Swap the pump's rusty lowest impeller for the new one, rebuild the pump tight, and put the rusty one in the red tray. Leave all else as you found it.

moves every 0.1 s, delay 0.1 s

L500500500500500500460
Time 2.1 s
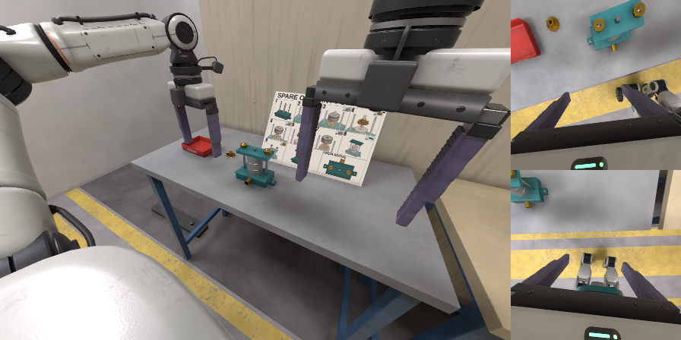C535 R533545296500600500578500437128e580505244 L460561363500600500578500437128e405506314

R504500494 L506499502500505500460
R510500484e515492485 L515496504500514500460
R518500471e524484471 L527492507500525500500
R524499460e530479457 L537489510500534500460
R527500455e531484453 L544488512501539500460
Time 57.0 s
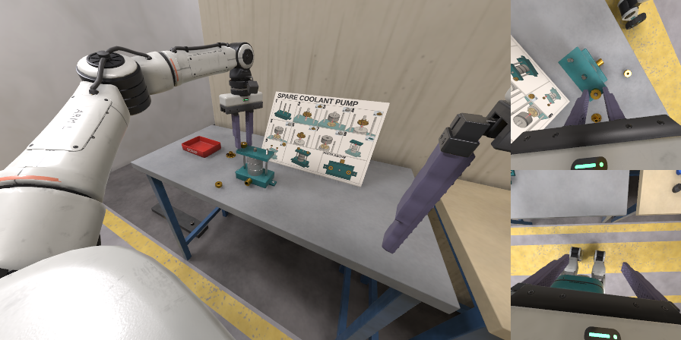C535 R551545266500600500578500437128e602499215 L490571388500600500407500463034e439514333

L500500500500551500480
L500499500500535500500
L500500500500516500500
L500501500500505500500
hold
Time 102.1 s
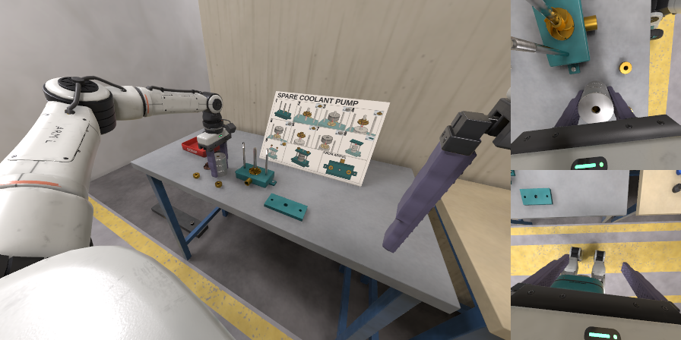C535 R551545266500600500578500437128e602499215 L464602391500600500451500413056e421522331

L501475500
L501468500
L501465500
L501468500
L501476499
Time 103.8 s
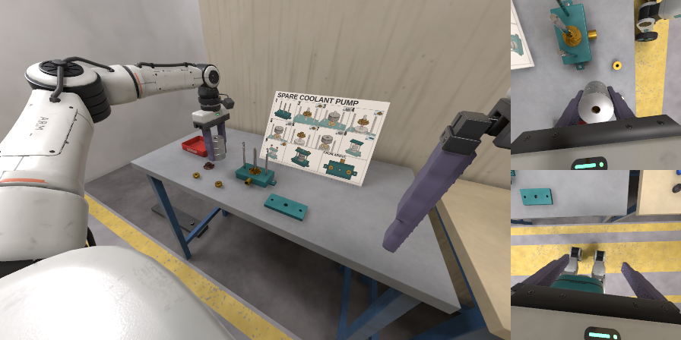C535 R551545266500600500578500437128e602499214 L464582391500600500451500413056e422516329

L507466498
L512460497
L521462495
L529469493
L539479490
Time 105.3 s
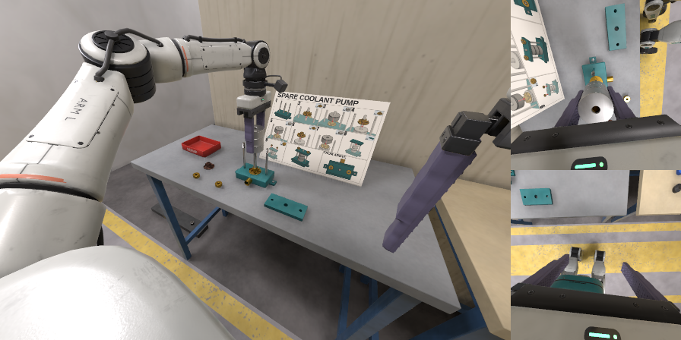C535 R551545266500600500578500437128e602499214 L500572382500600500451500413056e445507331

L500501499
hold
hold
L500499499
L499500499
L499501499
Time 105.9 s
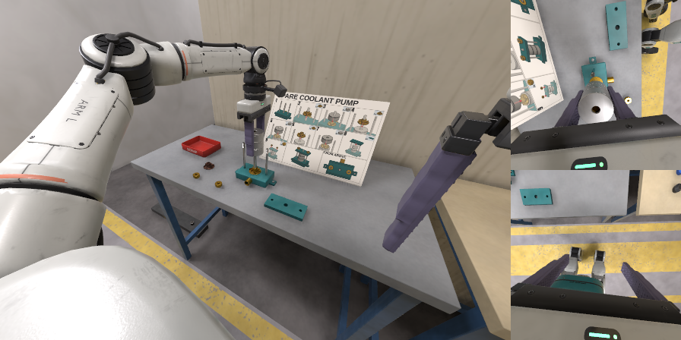C535 R551545266500600500578500437128e602499214 L500574382500600500451500413056e445508331

L499502500
L500502500
L500502499
L500502499
L500503500
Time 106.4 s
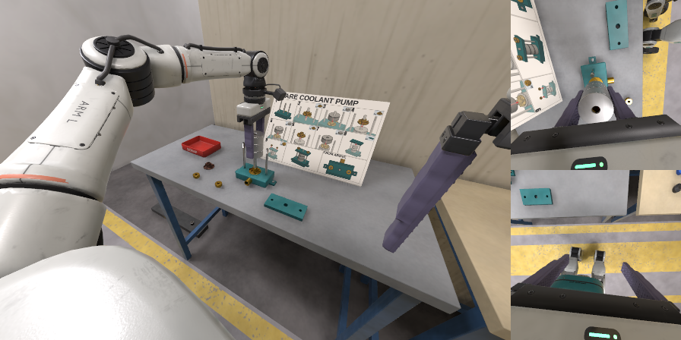C535 R551545266500600500578500437128e602499214 L500576382500600500451500413056e444509331

L500502500
hold
hold
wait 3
L499496499
hold
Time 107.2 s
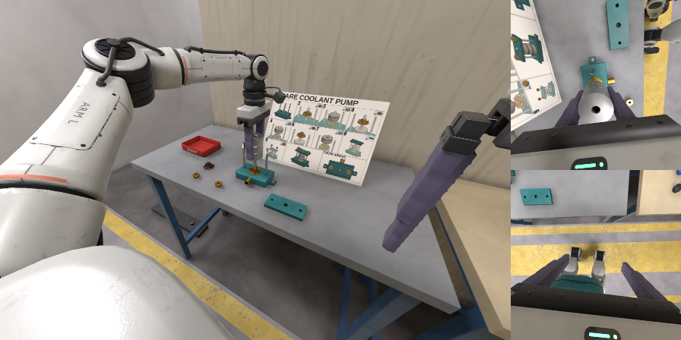C535 R551545266500600500578500437128e602499214 L500577382500600500451500413056e444509332

hold
hold
L500504500
L500511500
L499515499
L500516499
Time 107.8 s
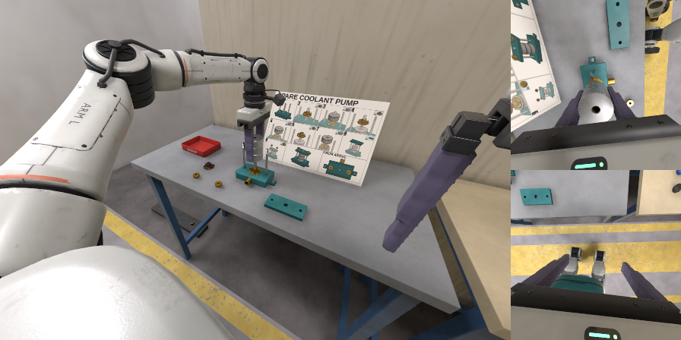C535 R551545266500600500578500437128e602499214 L500580382500600500451500413056e444510332

L500517500
L499517500
L499515499
L499514499
L500511500
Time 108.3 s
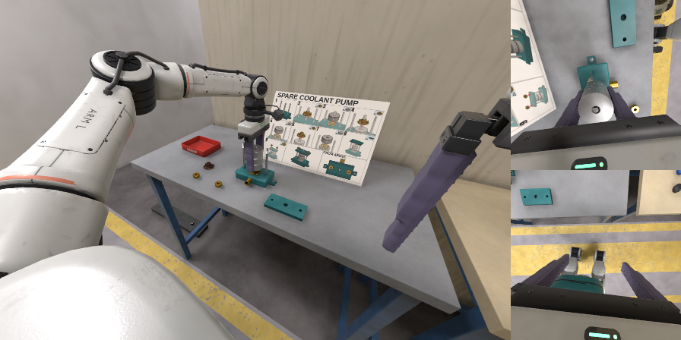C535 R551545266500600500578500437128e602499214 L500590382500600500451500413056e443513333

L500508500500500500518
L500504499
hold
hold
hold
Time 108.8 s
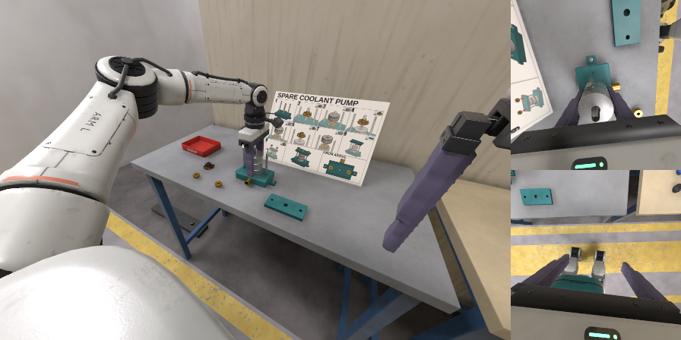C535 R551545266500600500578500437128e602499214 L500594382500600500451500413058e443515334

hold
hold
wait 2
L500502501
hold
hold
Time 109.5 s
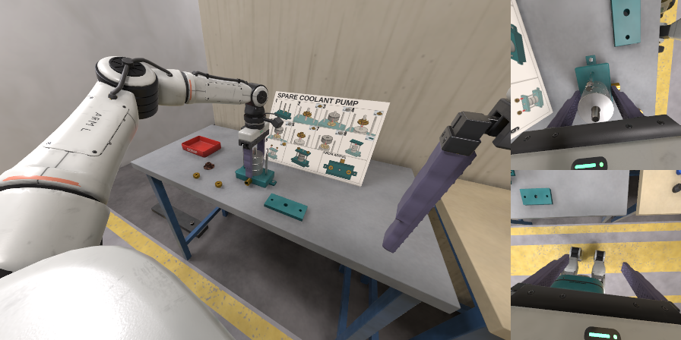C535 R551545266500600500578500437128e602499215 L500595382500600500451500413074e444515334

hold
L500487500
L500473500
L500458499
L500449499500499500504
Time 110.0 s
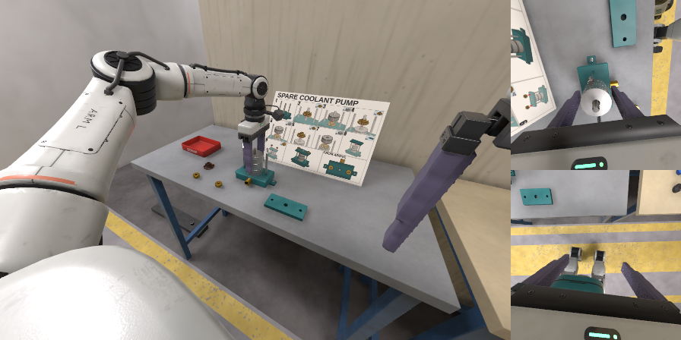C535 R551545266500600500578500437128e602499215 L500587382500600500451500413074e443513333

L500448500
L501455499
L505469491
L510483483
L518493471
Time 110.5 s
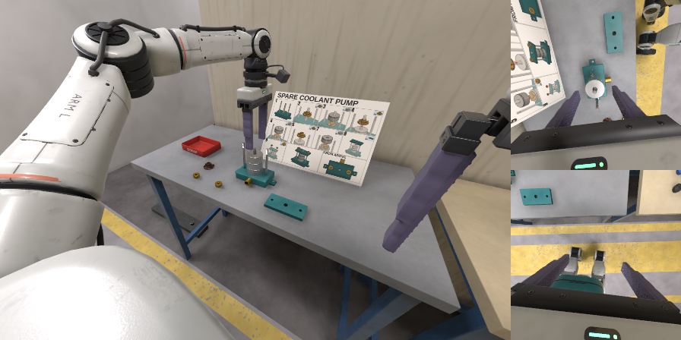C535 R551545266500600500578500437128e602499215 L502563379500600500452500412078e446504329

L525499460
L529500454
L530502452
L529509454e507496498
L526517457e508502502
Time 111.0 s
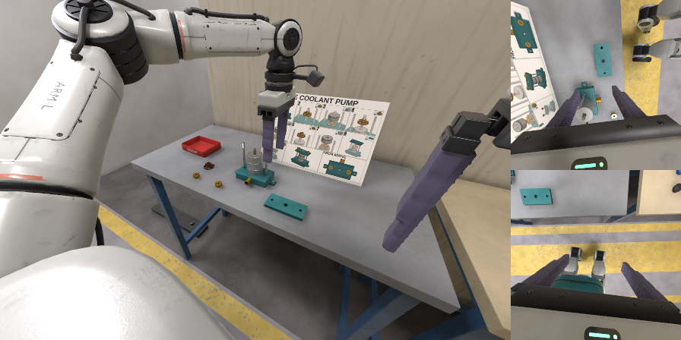C535 R551545266500600500578500437128e602499215 L517565355500600501452501412078e447499326

L521530466
L515542476
L508551488
L503552495
L501542499
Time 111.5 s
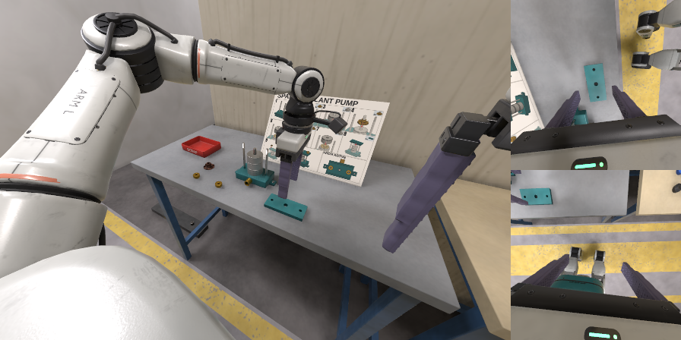C535 R551545266500600500578500437128e602499215 L524585343499600500452500412078e452502329

L500529500
L500515500
hold
hold
L500500500
hold
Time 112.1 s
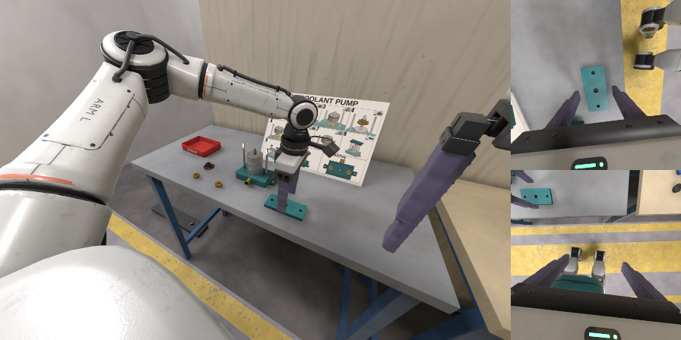C535 R551545266500600500578500437128e602499215 L524596343500600500452500412078e453507331

hold
L499506500
L499513500
L500515500
L501513500500500500468
L500508500
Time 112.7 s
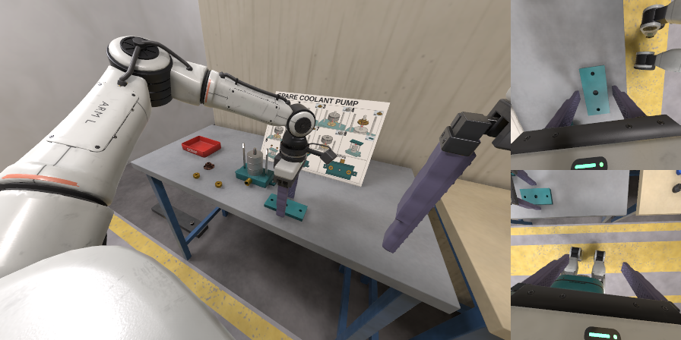C535 R551545266500600500578500437128e602499215 L524601343500600500452500412078e454509332

hold
L500501501
hold
hold
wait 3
L500491500
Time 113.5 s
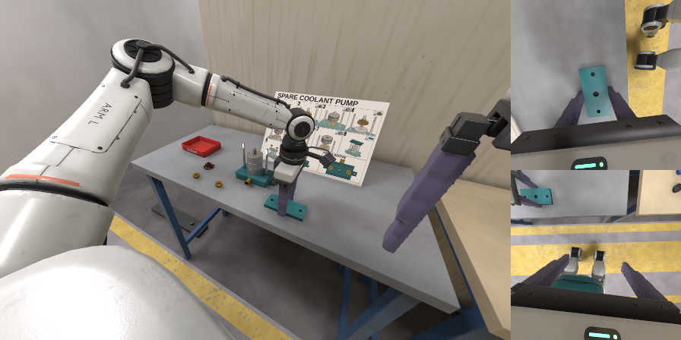C535 R551545266500600500578500437128e602499215 L524602343500600500452500412058e454510332

L500479500
L501465500
L501457500
L501464500
L500476499
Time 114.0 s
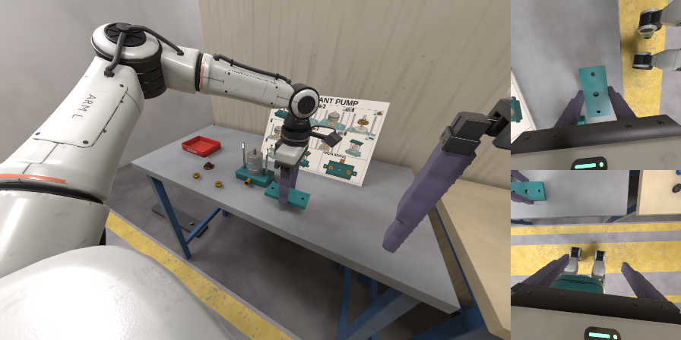C535 R551545266500600500578500437128e602499215 L524588343500600500452500412058e452505330

L500487499
hold
L500497500
hold
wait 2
L500489500
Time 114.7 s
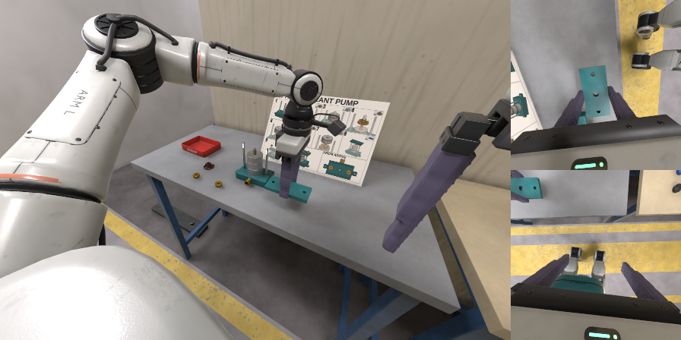C535 R551545266500600500578500437128e602499214 L524583343500600500452500412058e451503329

L500478500
L500466500
L499460501
L496464507
L491474514
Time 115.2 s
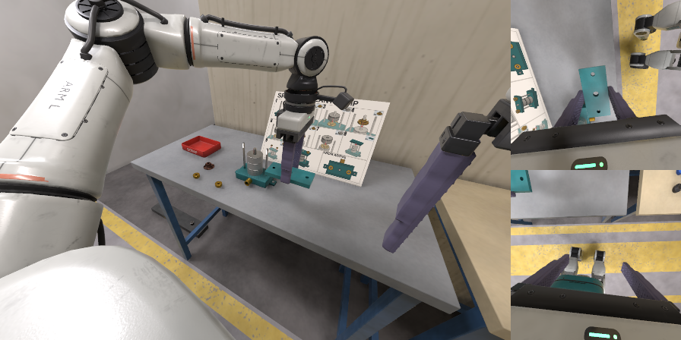C535 R551545266500600500578500437128e602499214 L523569344500600500452500412058e451499326

L485484525
L479491533
L475497540
L473499544
L473498544
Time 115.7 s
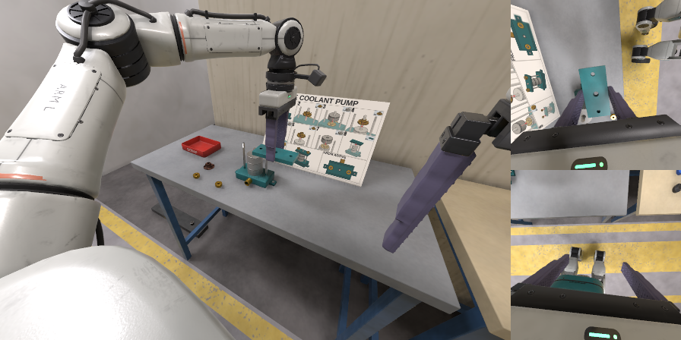C535 R551545266500600500578500437128e602499214 L513563361500600499452499412058e447500327

L473498543
L477498537
L482499530
L489501519
L494504510
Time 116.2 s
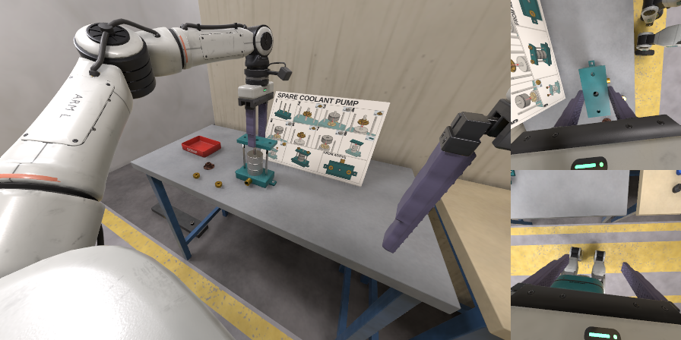C535 R551545266500600500578500437128e602499214 L501564381500600499452499412058e446505330

L498503503
L499500500
hold
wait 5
L501497499
hold
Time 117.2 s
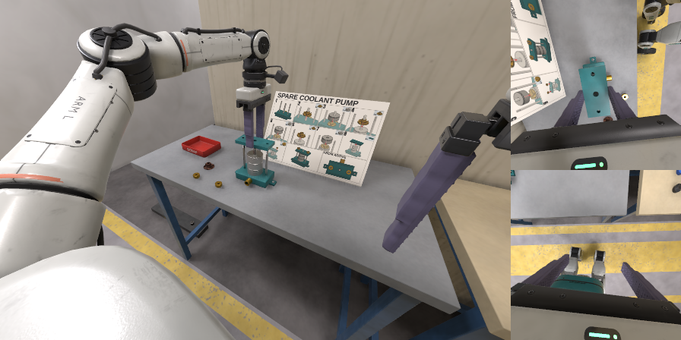C535 R551545266500600500578500437128e602499214 L500565382500600500452500412058e446506330

hold
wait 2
L499500500500501500500
L499502500
L499503500
L500503499
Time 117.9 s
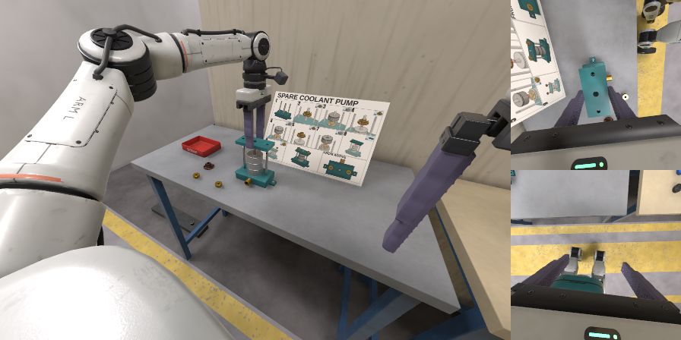C535 R551545266500600500578500437128e602499214 L500567382500600500451500413058e446506330

L500503499
L500502500
L500501500
hold
hold
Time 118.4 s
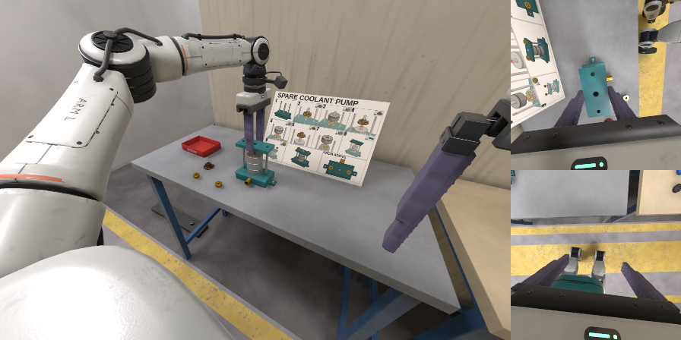C535 R551545266500600500578500437128e602499214 L500569382500600500451500413058e446507331

hold
L501502500
L502506500
L502508500
L501505500
L500502500
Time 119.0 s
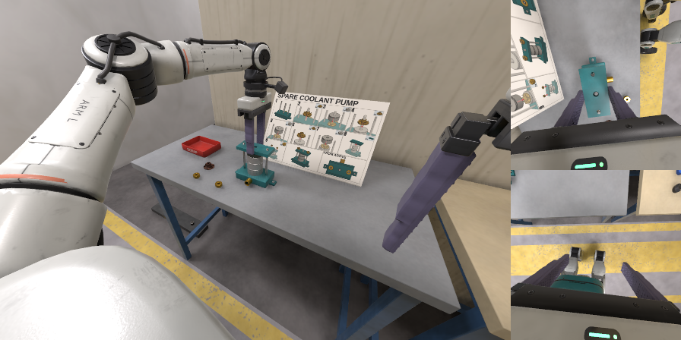C535 R551545266500600500578500437128e602499214 L500572382499600500451499413058e446508331

hold
L499499500
L498499499
L497499499
L497499499
hold
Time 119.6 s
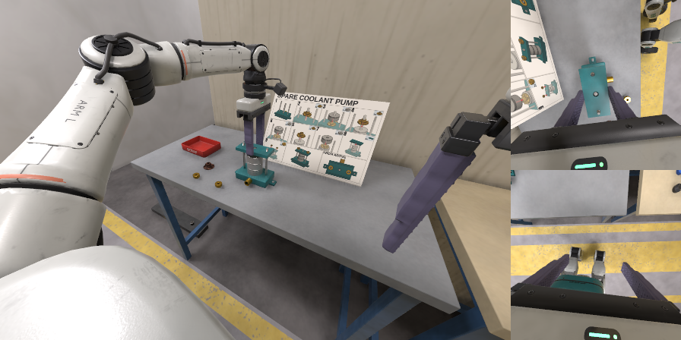C535 R551545266500600500578500437128e602499214 L500572382500600500451500413058e444508331

hold
L499500500
L500503500
L500505500
L500505500500500500516
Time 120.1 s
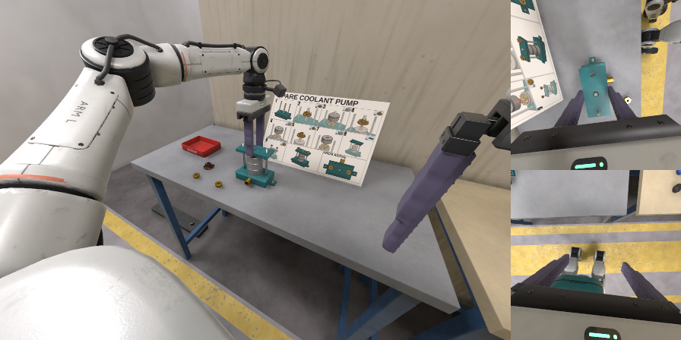C535 R551545266500600500578500437128e602499214 L500574382500600500451500413058e444509331

L500503500
hold
hold
hold
hold
L500489499
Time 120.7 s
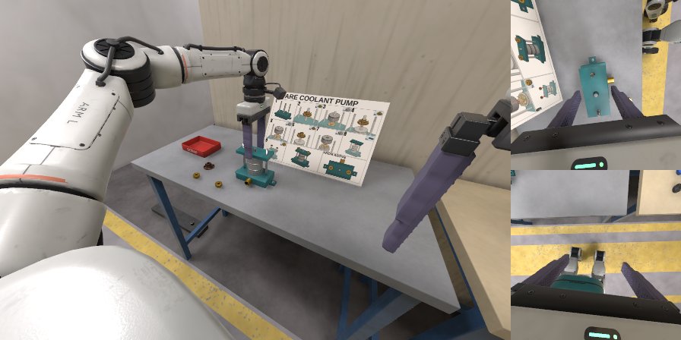C535 R551545266500600500578500437128e602499215 L500575382500600500451500413074e444509332

L500477499500499500470
L499472499500493500500
L496475499500484500500
L487481496500474500500
L477488491500465500500
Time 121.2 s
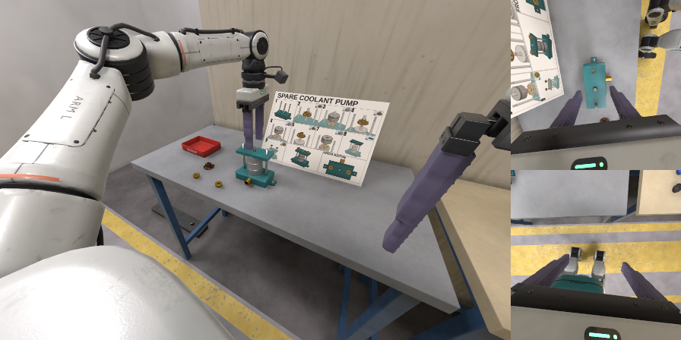C535 R551545266500600500578500437128e602499215 L498563382500600500467500406046e443504329

L465494486500456500500
L457499483500450500500
L456504482499448500500e455505489
L460510484499447500500
L467518487499447500500
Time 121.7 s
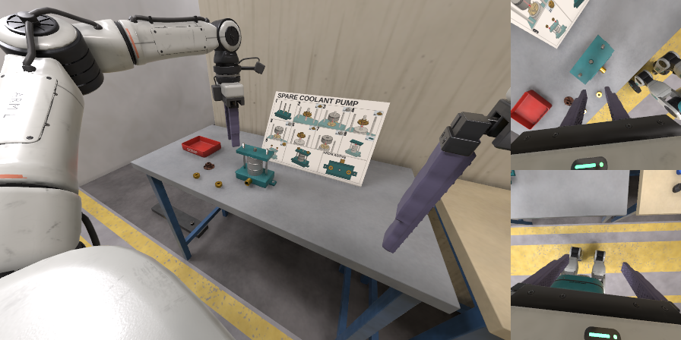C535 R551545266500600500578500437128e602499215 L481562375501600501543501410044e425504324

L474524489499447501500
L481532492498446501500
L487539495499446500500
L493545497500447500500
L498546499500450500500
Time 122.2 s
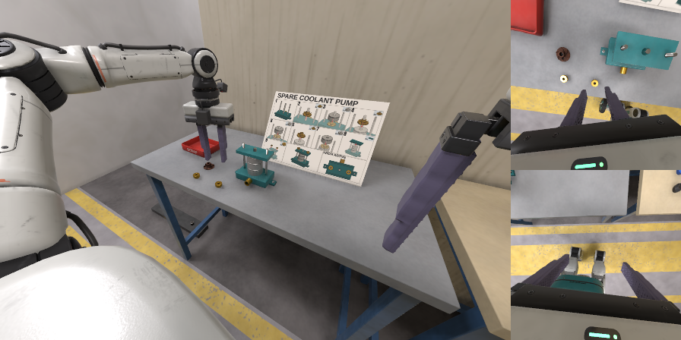C535 R551545266500600500578500437128e602499215 L467577369500600500599500489044e411510320

L500538500500460500500
L500526500500472500500
L500513500500485499500
L500504500
hold
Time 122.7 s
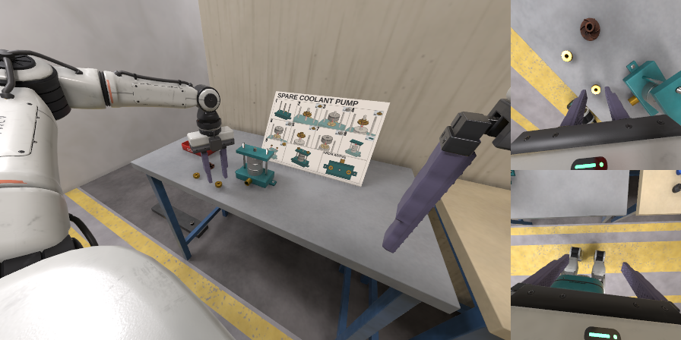C535 R551545266500600500578500437128e602499215 L467594369500600500586500551044e410513322

L500500500500500500500
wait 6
L500501501
hold
L500500500
hold
